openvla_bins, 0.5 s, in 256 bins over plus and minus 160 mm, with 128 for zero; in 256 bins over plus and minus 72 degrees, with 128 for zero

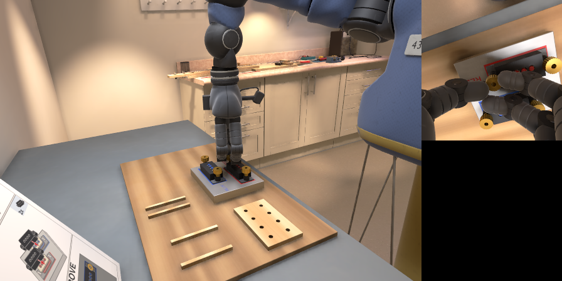R 40 42 626, 5 93 36, 3 36 -93, 0, tips 0 -15 159, 15 16 161, -15 -1 155. Camera 319, -6 -93 -36

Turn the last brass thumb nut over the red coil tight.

130 126 132 133 212 160 0 128 127 129 128 129 129 128 128 128
